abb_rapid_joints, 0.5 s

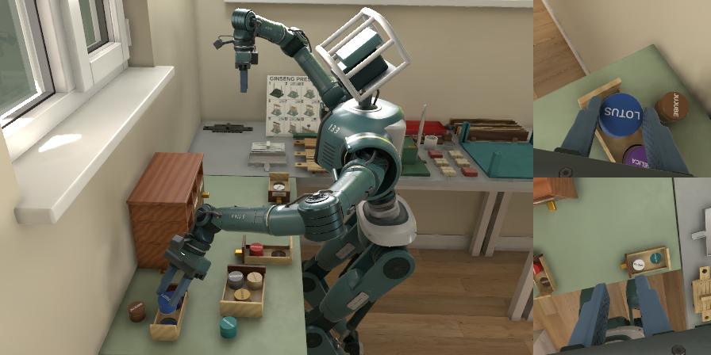R joints 139 30 -99 85 -49 108 -122, 398 -139 430, 1 0 -100, 0 -100 0, 27. L joints 105 65 -122 99 49 -68 95, 541 474 99, 45 49 -75, 74 -67 1, 40. Torso joints 348. Base. Camera 291 1267 851, 2 -88 -47, -100 -3 1
T_ROB_R: MoveAbsJ [138.7,30.4,-99.5,85.0,-49.4,108.5,-122.2], vmax, fine, tool0;
T_ROB_R: g_MoveTo 27.5;
T_ROB_L: MoveAbsJ [105.0,65.0,-122.1,98.8,49.0,-68.5,95.5], vmax, fine, tool0;
T_ROB_L: g_MoveTo 40.4;
Set_torso [348.3];
Set_base [0.0,0.0,0.0];

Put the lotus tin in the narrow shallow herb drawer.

T_ROB_R: MoveAbsJ [138.5,30.6,-99.5,85.4,-49.4,108.2,-122.1], vmax, fine, tool0;
T_ROB_L: MoveAbsJ [102.7,63.8,-123.8,96.5,47.4,-65.4,97.7], vmax, fine, tool0;
T_ROB_L: g_MoveTo 31.4;
Set_torso [350.3];
